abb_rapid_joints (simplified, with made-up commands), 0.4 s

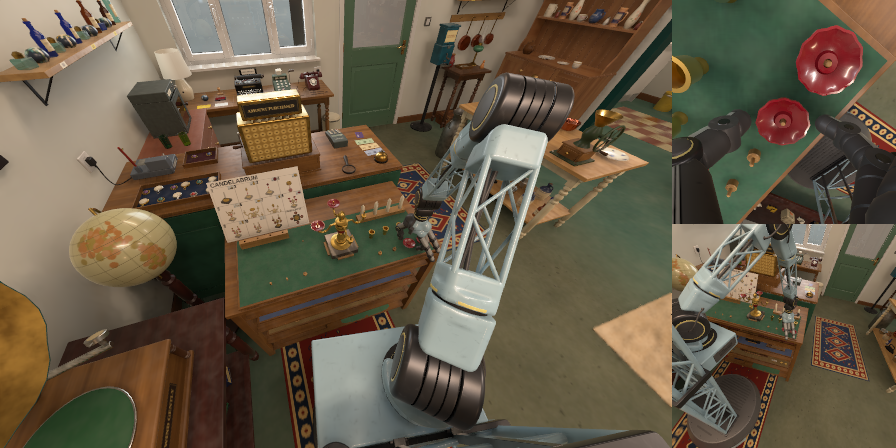R joints 31 44 8 114 -14 23 127, 600 -245 47, 0 0 -100, -76 -65 0, 70, tips 0 -48 176, 30 125 157, 0 45 178, -30 124 157. Torso joints 535. Base. Head -8 49. Camera 18 192 909, 65 -9 -75, -14 -99 0
MoveAbsJ [30.9,43.7,7.9,113.9,-13.6,23.2,127.1], v10, fine, tool0;
g_MoveTo 69.6;
Set_thumb [0.0,-47.9,175.6];
Set_index [30.3,124.6,156.6];
Set_middle [0.0,45.0,177.8];
Set_ring [-30.3,124.2,156.9];
Set_torso [535.1];
Set_base [0.0,0.0,0.0];
Set_head [-8.0,48.9];

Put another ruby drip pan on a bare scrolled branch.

MoveAbsJ [30.8,43.7,7.8,113.9,-13.6,23.0,127.1], v10, fine, tool0;
g_MoveTo 58.3;
Set_thumb [0.0,-40.9,175.6];
Set_index [30.3,124.7,156.6];
Set_middle [0.0,38.4,177.8];
Set_ring [-30.3,123.7,157.6];
Set_head [-8.1,48.9];
